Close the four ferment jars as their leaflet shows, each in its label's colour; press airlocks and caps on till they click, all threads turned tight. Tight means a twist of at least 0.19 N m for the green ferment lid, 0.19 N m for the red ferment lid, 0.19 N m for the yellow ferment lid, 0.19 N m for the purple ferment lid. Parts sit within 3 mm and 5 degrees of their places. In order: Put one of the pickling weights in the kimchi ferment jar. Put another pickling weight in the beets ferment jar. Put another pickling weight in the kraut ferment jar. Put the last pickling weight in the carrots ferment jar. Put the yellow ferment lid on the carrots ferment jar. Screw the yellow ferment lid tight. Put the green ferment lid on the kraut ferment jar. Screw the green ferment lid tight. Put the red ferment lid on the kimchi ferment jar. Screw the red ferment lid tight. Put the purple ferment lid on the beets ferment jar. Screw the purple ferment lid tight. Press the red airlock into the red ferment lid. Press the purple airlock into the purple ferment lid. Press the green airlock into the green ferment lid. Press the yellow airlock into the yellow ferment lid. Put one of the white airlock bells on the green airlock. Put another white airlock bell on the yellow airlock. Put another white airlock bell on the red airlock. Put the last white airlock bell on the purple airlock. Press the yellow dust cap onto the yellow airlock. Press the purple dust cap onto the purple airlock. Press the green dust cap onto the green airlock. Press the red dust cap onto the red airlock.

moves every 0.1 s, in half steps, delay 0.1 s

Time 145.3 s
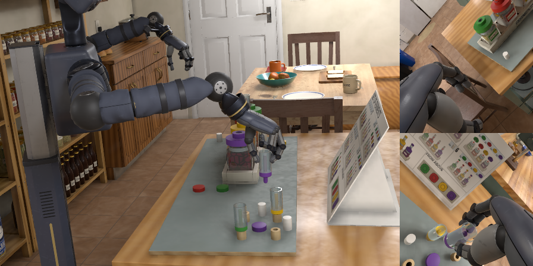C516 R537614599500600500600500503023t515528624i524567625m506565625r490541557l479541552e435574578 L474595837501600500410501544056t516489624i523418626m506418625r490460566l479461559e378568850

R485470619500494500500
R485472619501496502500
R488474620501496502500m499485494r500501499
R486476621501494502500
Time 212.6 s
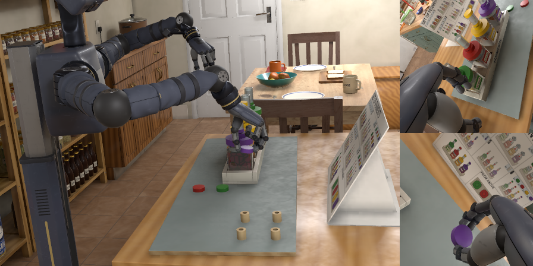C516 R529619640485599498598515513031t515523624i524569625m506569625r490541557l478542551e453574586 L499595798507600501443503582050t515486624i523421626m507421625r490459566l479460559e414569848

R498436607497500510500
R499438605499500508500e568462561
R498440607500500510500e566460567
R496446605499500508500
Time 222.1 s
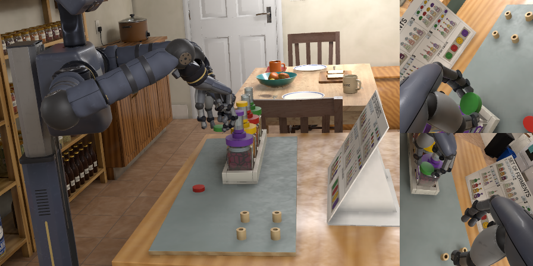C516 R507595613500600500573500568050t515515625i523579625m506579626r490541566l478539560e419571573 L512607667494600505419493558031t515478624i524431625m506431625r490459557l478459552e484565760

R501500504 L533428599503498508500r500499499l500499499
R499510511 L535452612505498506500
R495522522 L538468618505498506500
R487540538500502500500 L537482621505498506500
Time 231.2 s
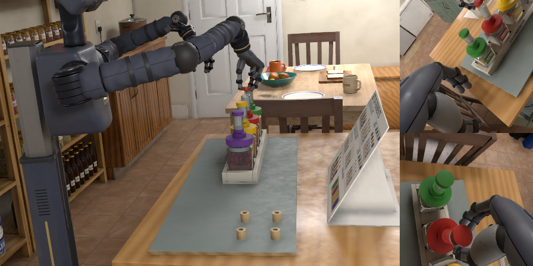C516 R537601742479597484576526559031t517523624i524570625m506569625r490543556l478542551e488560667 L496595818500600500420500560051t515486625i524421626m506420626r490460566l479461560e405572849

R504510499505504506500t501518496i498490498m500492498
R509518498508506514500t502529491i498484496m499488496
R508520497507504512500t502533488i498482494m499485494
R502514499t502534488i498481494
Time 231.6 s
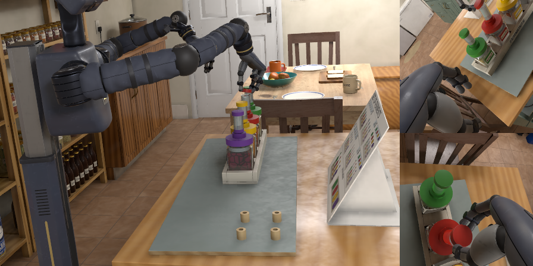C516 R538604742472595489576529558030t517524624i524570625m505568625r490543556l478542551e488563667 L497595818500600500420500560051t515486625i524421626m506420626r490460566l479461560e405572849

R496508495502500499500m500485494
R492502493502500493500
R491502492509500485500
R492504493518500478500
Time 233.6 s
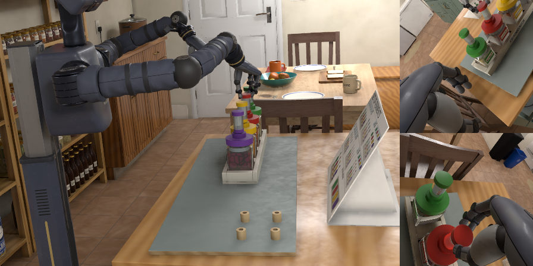C516 R536607741493600504579503561029t516524624i524569625m506568625r490543556l478542551e490568650 L496595818500600500420500560051t515486625i524421626m506420626r490460566l479461560e405572849

hold
Rt500518495i499491498m500493498
R500498500t500499500i500499500m500499500
Rt500499500i500501500m500501500
R499496498t500498500i499503500m500503500e499488498
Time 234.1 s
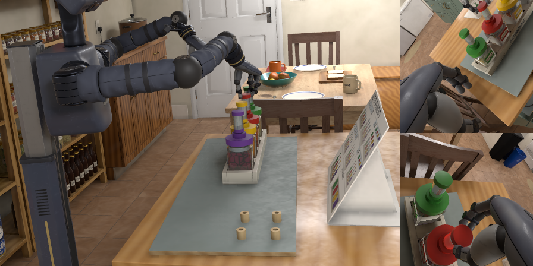C516 R536607741493600504580503560032t516521625i525569625m506568625r490543556l478542551e490568650 L496595818500600500420500560051t515486625i524421626m506420626r490460566l479461560e405572849

R499486498t500498500i499504500m500504500e498484497
R499470498t500493500i500508500m500508500r500499502l500499501
R493448495t499486500i500515500m500515500r500498504l500500503
R484434487t499485500i500515500m500516500r500499503l500499504
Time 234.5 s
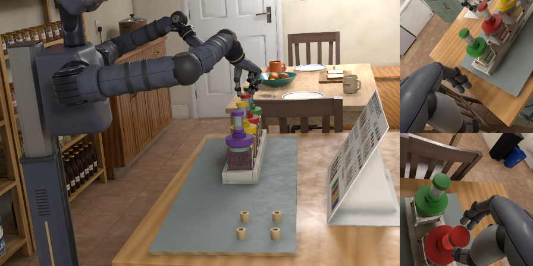C516 R536603741493600504580503561044t516516625i524577625m506575625r490542557l478541552e489564650 L496595818500600500420500560051t515486625i524421626m506420626r490460566l479461560e406572849

R468436469r500499506
R450450450t500496500l501498504
R431472432r500499505
R421490423r500500502l501499503e477492406
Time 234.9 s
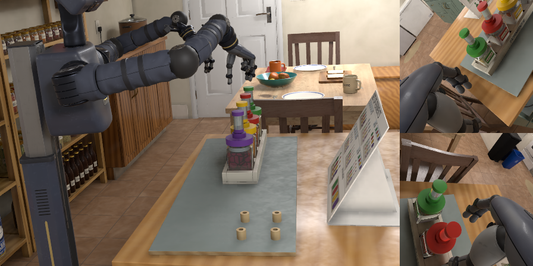C516 R528591733493600504580503561070t515504625i524589625m506589625r490540564l478540557e487559638 L496595818500600500420500560051t515486625i524421626m506420626r490460566l479461560e406572849

R426504429r500500502e474498413
R438510442e477504432
R456512461l500500501e484506457
R474508477
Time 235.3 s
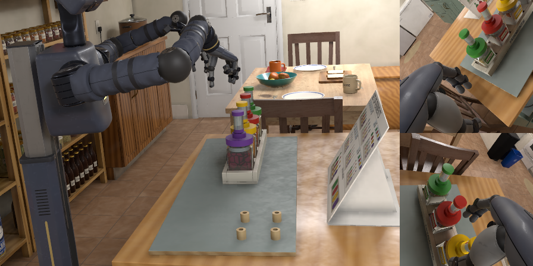C516 R513591719493600505580502560070t515504625i524589625m506589625r490540566l479539559e482559623 L496595818500600500420500560051t515486625i524421626m506420626r490460566l479461560e405572849

R490504490
R498502497
hold
hold
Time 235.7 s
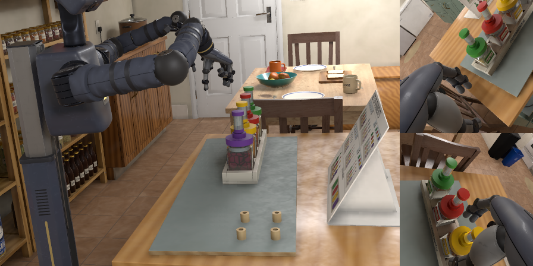C516 R511592717493600504580503561070t515504625i524589625m506589625r490540566l478539560e482559621 L496595818500600500420500560051t515486625i524421626m506420626r490460566l479461560e405572849

hold
hold
hold
hold
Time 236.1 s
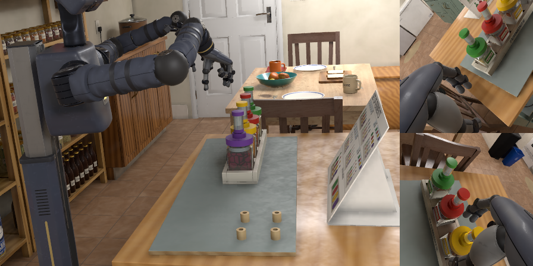C516 R511592717493600504579503561070t515504625i524589625m506589625r490540566l478539560e482559621 L496595818500600500420500560051t515486625i524421626m506420626r490460566l479461560e405572849

hold
hold
hold
hold
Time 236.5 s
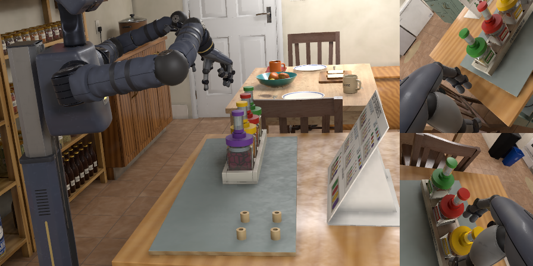C516 R511592717493600504579503561070t515504625i524589625m506589625r490540566l478539560e482559621 L496595818500600500420500560051t515486625i524421626m506420626r490460566l479461560e405572849

done
